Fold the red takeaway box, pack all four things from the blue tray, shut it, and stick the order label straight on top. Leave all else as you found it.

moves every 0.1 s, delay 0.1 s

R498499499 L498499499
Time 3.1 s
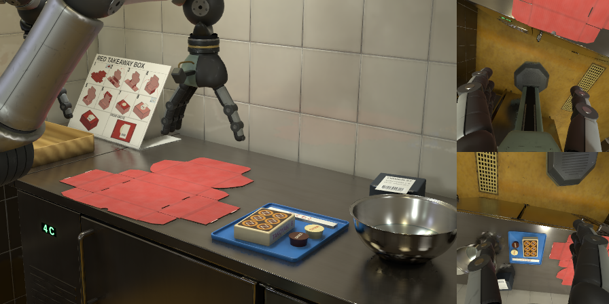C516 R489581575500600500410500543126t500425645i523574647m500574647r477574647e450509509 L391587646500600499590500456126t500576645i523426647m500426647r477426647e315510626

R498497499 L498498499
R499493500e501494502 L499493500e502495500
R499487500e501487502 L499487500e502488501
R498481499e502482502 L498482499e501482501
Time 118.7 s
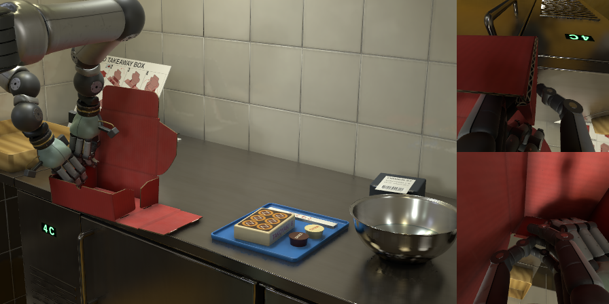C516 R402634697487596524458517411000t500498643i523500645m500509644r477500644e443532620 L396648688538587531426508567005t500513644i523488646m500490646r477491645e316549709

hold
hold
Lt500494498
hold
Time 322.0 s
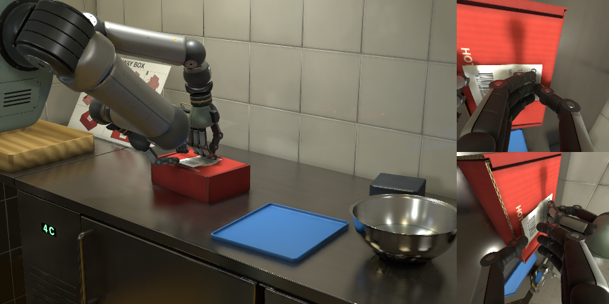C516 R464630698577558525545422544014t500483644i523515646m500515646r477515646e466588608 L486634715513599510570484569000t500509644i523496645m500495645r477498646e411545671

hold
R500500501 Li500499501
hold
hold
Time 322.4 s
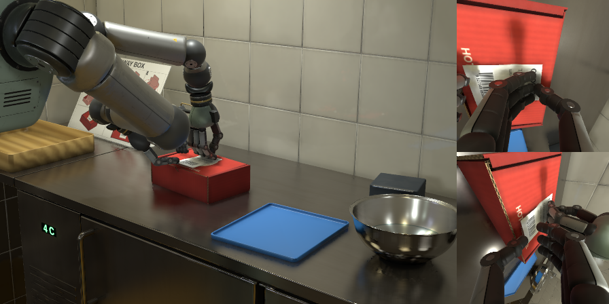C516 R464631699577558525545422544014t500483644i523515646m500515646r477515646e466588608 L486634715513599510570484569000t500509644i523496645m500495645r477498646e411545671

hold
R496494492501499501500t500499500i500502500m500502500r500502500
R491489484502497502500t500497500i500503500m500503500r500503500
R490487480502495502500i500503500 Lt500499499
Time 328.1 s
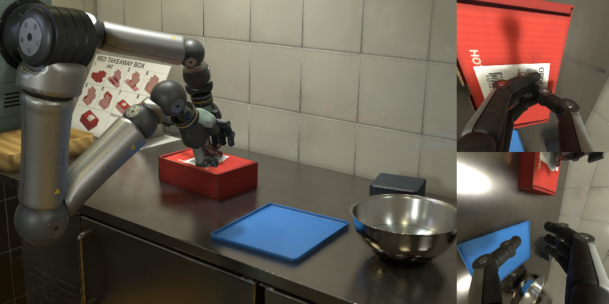C516 R493612642542567561534426558039t500471645i523527646m500528646r477528646e410621558 L488634718518597513569478569000t500505641i523503642m500493645r477506642e409545674

L490481502499500499500t500504501i500493503m500500501r500492503
L490478501499501499500t500508502i500492503m500495501r500490503
L485479501498501499500t500514502i500488502m500489501r500486502
L480482503497500499500t500509502i500492501m500493500r500491501
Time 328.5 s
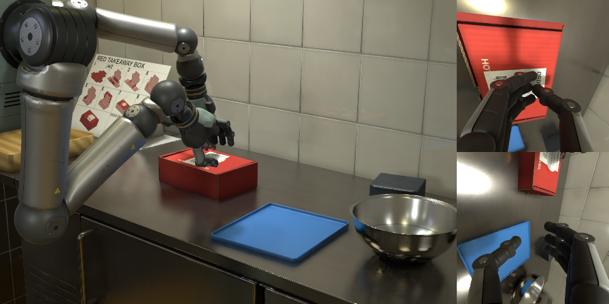C516 R492612642542567561534426558039t500471645i523527646m500528646r477528646e410621558 L484628720520597512569477569000t500509642i523496645m500492647r477498645e403537685

L477484505497500499500t500508502i500492501m500493501r500491501
L475485506498500499500i500495500m500497500r500494500
L475486506498500499500t500506501i500492500m500495500r500492500
L478487506498501499500t500503500i500496500m500498499r500496500
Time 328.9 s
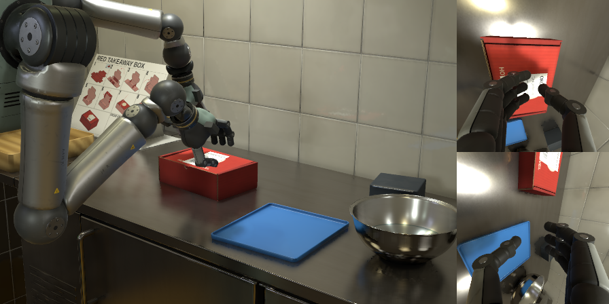C516 R492612642542567561534426558039t500471645i523527646m500528646r477528646e410621558 L475620722521597509569478569017t500518644i523487647m500483647r477487647e390530697

L480487506498501500500t500505500i500494500m500496499r500494500
L482487506498500500500t500502500i500497500m500498500r500497500
L482488506498500500500t500505500i500494500m500495500r500494500
L482488506498500500500t500502500i500497500m500498500r500497500
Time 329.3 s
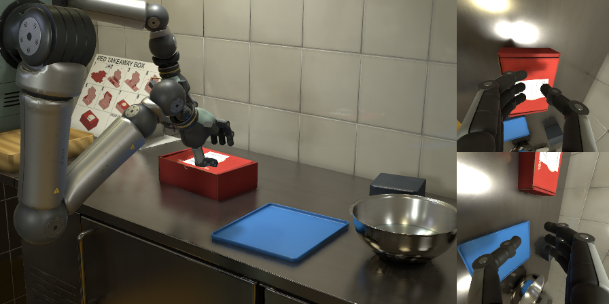C516 R492612642542567561534426558039t500471645i523527646m500528646r477528646e410621558 L467615725522597506569479569025t500523644i523481646m500479646r477481646e380525704

L482488506498500500500t500505500i500494500m500495500r500494500
L483489506t500501500i500498500m500498500r500497500
L484489506498500500500t500504500i500495500m500495500r500495500
L486490505t500507500i500493500m500493500r500493500
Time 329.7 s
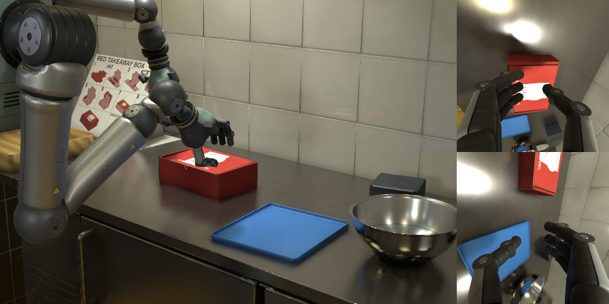C516 R492612642542567561534426558039t500471645i523527646m500528646r477528646e410621558 L459610728523597504569481570033t500526645i523476646m500475647r477476647e373523707

L491494503t500510500i500490500m500490500r500490500
L496498500t500511500i500489500m500490500r500489500
hold
hold
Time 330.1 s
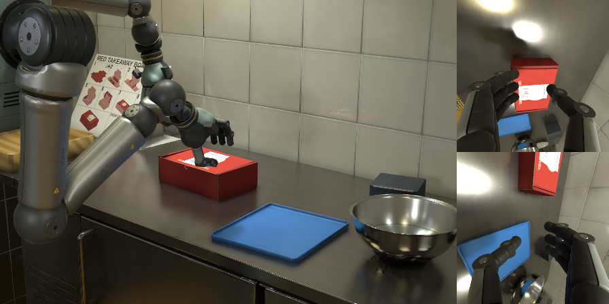C516 R492612642542567561534426558039t500471645i523527646m500528646r477528646e410621558 L455607730523597503569482570049t500534645i523467647m500467647r477467647e369521709

Lm500498500
hold
L500499499
R499499498 L501500500
L501500500
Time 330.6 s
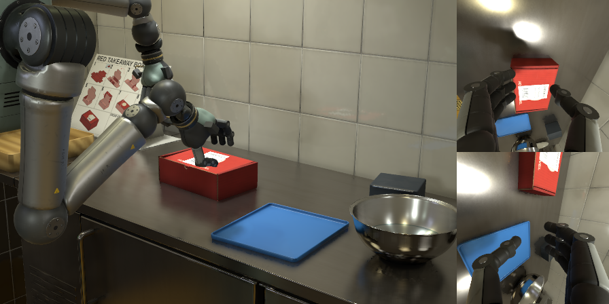C516 R492612642542567561534426558039t500471645i523527646m500528646r477528646e410621558 L456607730523597503569482570058t500539645i523463647m500463647r477463647e369521709

hold
hold
L514502498502500500500t500499500i500501500m500501500r500501500
L529505498504500499500t500496500i500504500m500505500r500505500
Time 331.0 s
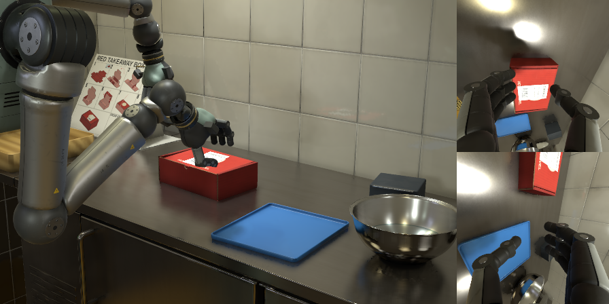C516 R492612642542567561534426558039t500471645i523527646m500528646r477528646e410621558 L456608730523597503569482570058t500539645i523463647m500463647r477463647e370521709

L535507496504499498500t500495500i500505500
L532506497505499498500t500495500i500505500m500505500r500505500
L529507496505499498500t500495500i500505500m500505500r500505500
L527508496505499497500t500494500i500505500m500505500r500505500
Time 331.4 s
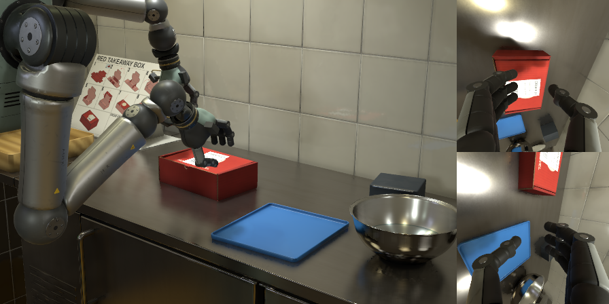C516 R493612642542568561534426558039t500471645i523527646m500528646r477528646e410621558 L470611730524597508568477569050t500535645i523467647m500467647r477467647e382524702

L525509496505499497500i500505500m500505500r500505500
L523510496505499498500t500494500i500506500m500505500r500506500
L522510495505499498500i500505500m500505500r500505500
L520510494505499498500t500494500i500506500m500506500r500506500
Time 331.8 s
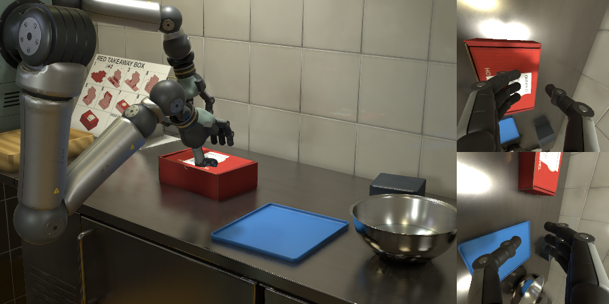C516 R492612642542567561534426558039t500471645i523527646m500528646r477528646e410621558 L481615729527595515567470569039t500530645i523472647m500472647r477472647e393529695

L517511493505499498500t500492500i500505500m500505500r500505500
L515511493505499497500t500490500i500506500m500506500r500506500
L513513492504499498500t500490500i500505500m500505500r500505500
L512513492t500495500i500506500m500506500r500506500
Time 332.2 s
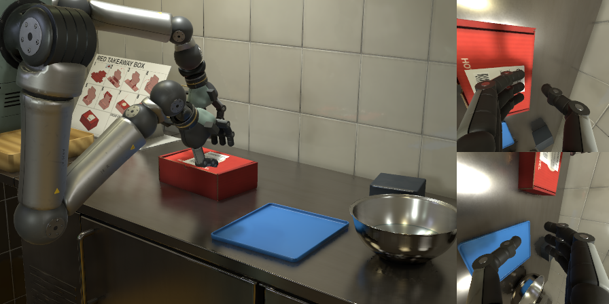C516 R492612642542567561534426558039t500471645i523527646m500528646r477528646e410621558 L490621726529593522565464567026t500522645i523478647m500479647r477479647e400534688

L511515490502500500500t500495500i500505500m500505500r500505500
L510516490502500500500t500495500i500505500m500505500r500505500
L507515491502500500500i500505500m500505500r500505500
L504512493502500500500t500495500i500505500m500505500r500505500
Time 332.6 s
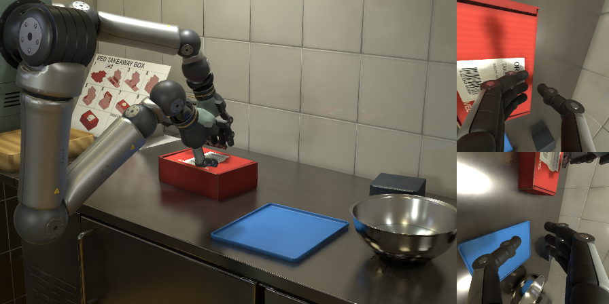C516 R492612642542567561534426558039t500471645i523527646m500528646r477528646e410621558 L495628723529592525564462567013t500516645i523484647m500485647r477485647e406541680

L500511496t500495500i500505500m500506500r500505500
L498509498501500500500t500495500i500505500m500506500r500505500
L498507500t500495500i500505500m500506500r500505500
L498506499t500495500i500505500m500505500r500505500
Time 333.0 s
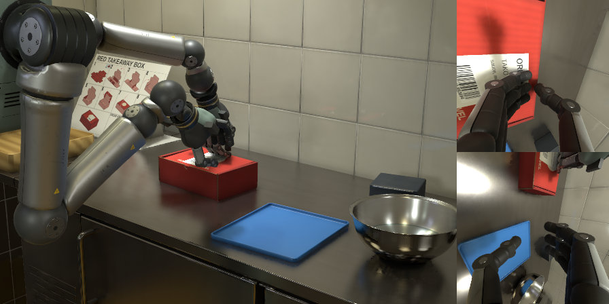C516 R492612641542567561534426558039t500471645i523527646m500528646r477528646e410621558 L497633721529592527564461566001t500510645i523490646m500491647r477490647e409546674

Lt500498500i500501500m500501500r500501500
L496504498t500496499i500501500m500502500r500501500
L492505493499499501500t500495498r500501500
L487504487r500501500
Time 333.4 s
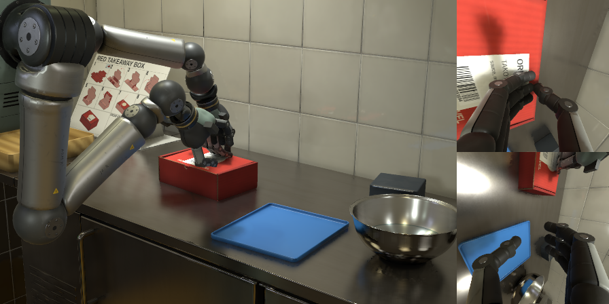C516 R492612641542567561534426558039t500471645i523527646m500528646r477528646e410621558 L497634721529592527564460566000t500509646i523495646m500495646r477495646e410547673

L486503485498500501500
L487502489498501502500t500495497m500499500
L490500495
L493497501m500499500
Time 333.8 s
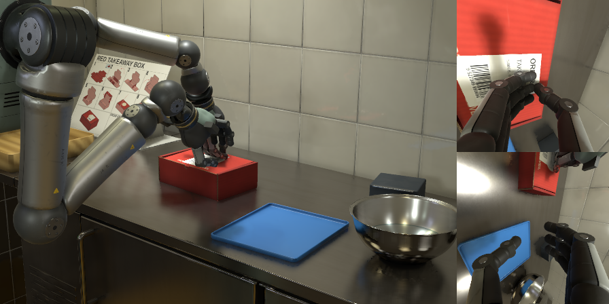C516 R492612642542567561534426558039t500471645i523527646m500528646r477528646e410621558 L493634717527593526565462566000t500510646i523496646m500496646r477497646e405543682

L495492508t500496498
L497488513500500499500t500497499
L500491515501500498500
L501499515
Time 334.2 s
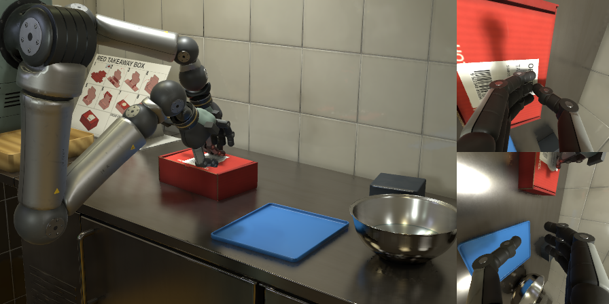C516 R493612642542568561534426558039t500471645i523527646m500528646r477528646e410621558 L492631720527593526565463566000t500508644i523495646m500493646r477496646e403541684

L501504510501500499500
L501505504
L499507501
L498507499
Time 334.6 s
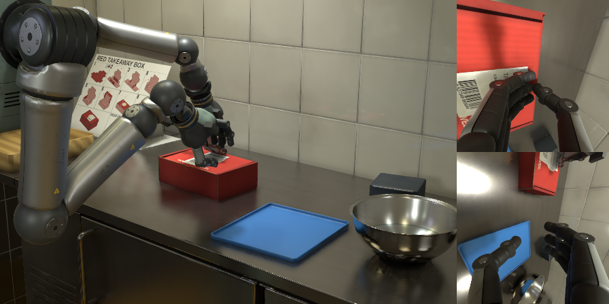C516 R492612642542567561534426558039t500471645i523527646m500528646r477528646e410621558 L493632725529592527564461566000t500508645i523495646m500493647r477496646e405543681

L498504499
L497503498
L493503494499500501500
L490502491
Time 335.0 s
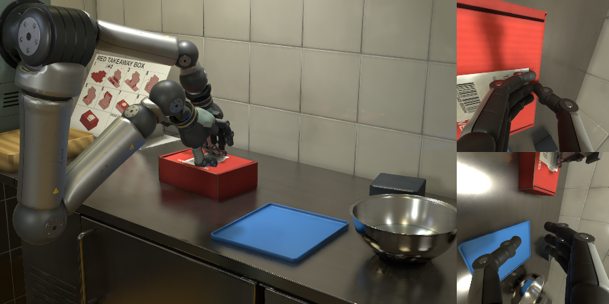C516 R492612641542567561534426558039t500471645i523527646m500528646r477528646e410621558 L493634725529592527564460566000t500509645i523496646m500495646r477496646e405545681

L489498492498500501500t500497498m500499500
L489492495m500499500
L490483498498500500500m500499500
L490476500497500500500t500498499m500501500
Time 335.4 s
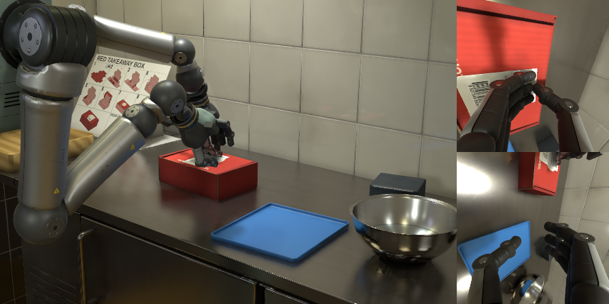C516 R492612642542567561534426558039t500471645i523527646m500528646r477528646e410621558 L489633722528593525565463567000t500508644i523496646m500493646r477496646e401541687

L487476501496500501500t500501499i500498500m500499500r500497500
Rt500498500i500502500m500502500r500502500 L483479502496501501500t500503500i500497500m500498500r500496500
Rt500497500i500503500m500503500r500503500 L478482502496501501500t500508501i500493501m500493501r500492501
Rt500498500i500502500m500502500r500502500 L475483504495500501500t500504501i500496501m500496501r500496501
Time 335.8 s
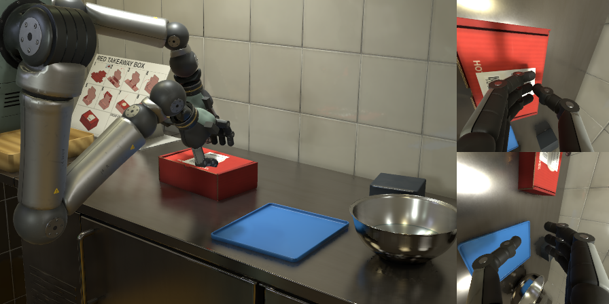C516 R492612642542567561534426558039t500471645i523528647m500528646r477528646e410621558 L484623723527594521565466568000t500509644i523494646m500492646r477495646e395534693

Rt500495500i500505500m500504500r500504500 L474483505495500502500t500506501i500494501m500495501r500494501
Rt500498500i500502500m500502500r500502500 L473484505496501502500t500502500i500497500m500498500r500497500
Rt500495500i500505500m500505500r500505500 L474485506496501501500t500505500i500494500m500495500r500494500
Rt500498500i500502500m500502500r500502500 L476486507495500501500t500501500i500498500m500499500r500498500
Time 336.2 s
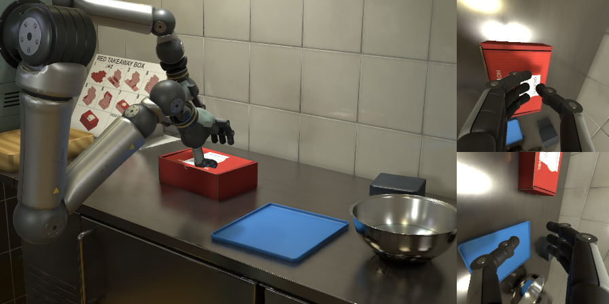C516 R492612642542567561534426558046t500467645i523532647m500531646r477531646e410621558 L474616725525596514566472569010t500515645i523488647m500487647r477488647e384529701

Rt500495500i500505500m500505500r500505500 L478487508496500501500t500504500i500496500m500496500r500496500
Rt500498500i500501500m500501500r500501500 L481486508497500501500t500501500i500498500m500499499r500498500
Rt500495500i500504500m500505500r500504500 L482487508497501500500t500505500i500495500m500496499r500495500
Rt500498500i500501500m500501500r500501500 L482488508497501500500t500501500i500498500m500499500r500498500
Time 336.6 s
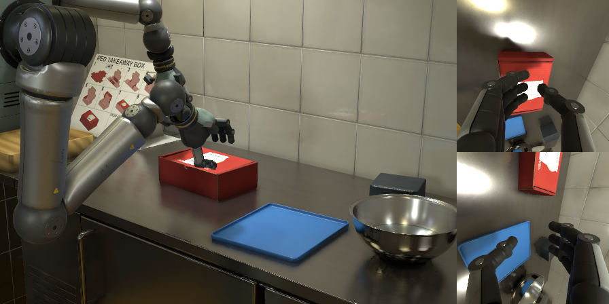C516 R492612642542567561534426558053t500464645i523535647m500535646r477535646e410621558 L464611729525597509567476571016t500517645i523485647m500484647r477485647e376525706

Rt500495500i500505500m500505500r500505500 L482488509497500500500t500504500i500496500m500496500r500496500
Rt500493500i500507500m500507500r500507500 L484489507497500500500t500507500i500494500m500494500r500494500
Rt500492500i500508500m500508500r500508500 L489494504t500510500i500490500m500491500r500490500
Lt500512500i500489500m500489500r500489500
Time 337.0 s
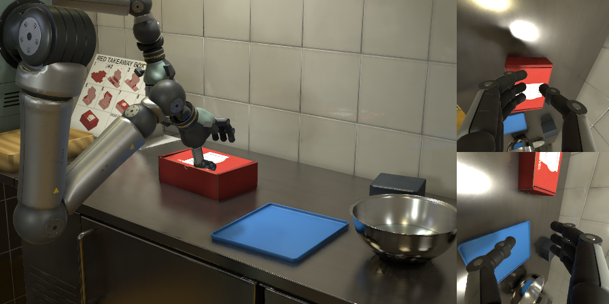C516 R492612642542567561534426558061t500460645i523539647m500539646r477539646e410621558 L457606732525597505567479571023t500521645i523480647m500480646r477480647e368523709

Lt500512500i500488500m500488500r500488500
L500499499t500511500i500490500m500489500r500490500
hold
Li500496500m500496500
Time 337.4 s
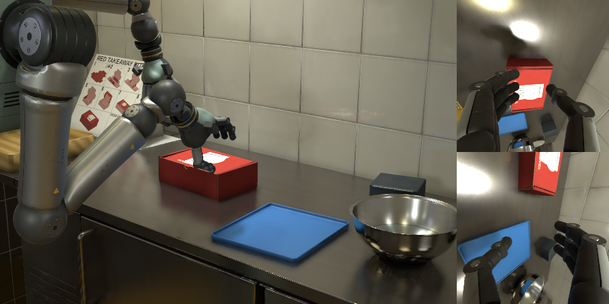C516 R492612642542567561534426558072t500454645i523544646m500544646r477544646e410621558 L456605733525597504567480571048t500533645i523468647m500468647r477468647e368523710

Rt500499500i500501500m500501500r500501500 L498498499t500501500i500499500m500499500r500499500
Rt500497500i500503500m500503500r500503500 L493495503499500500500t500504500i500497500m500497500r500496500
L487491507498500500500t500502500i500498500m500499500r500498500
L485490510498501500500t500505500i500495500m500495500r500495500
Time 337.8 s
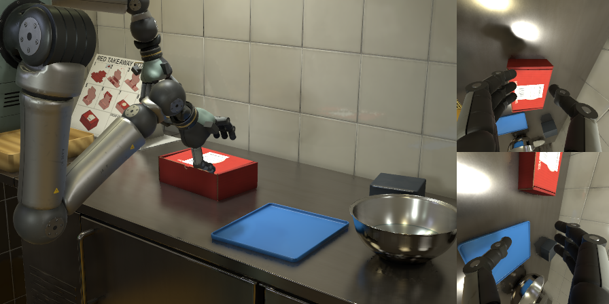C516 R492612642542567561534426558074t500454645i523545647m500545646r477545646e410621558 L455605734525597504567480571055t500537645i523464647m500464647r477464647e367522710

L486491510498501500500t500507500i500493500m500493500r500493500
Ri500501500r500501500 L491495505498500500500t500507500i500493500
hold
hold
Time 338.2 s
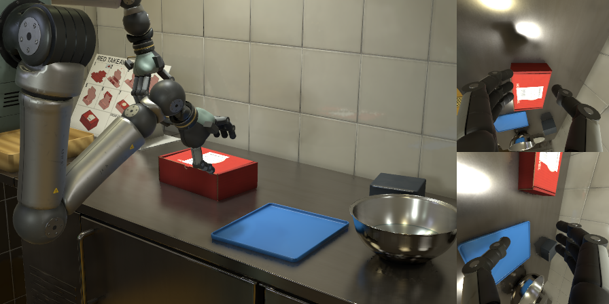C516 R492612642542567561534426558078t500452645i523547647m500547646r477547646e410621558 L450601738525597500568482571067t500543645i523458647m500458647r477458647e363521711

hold
hold
L499499499
hold
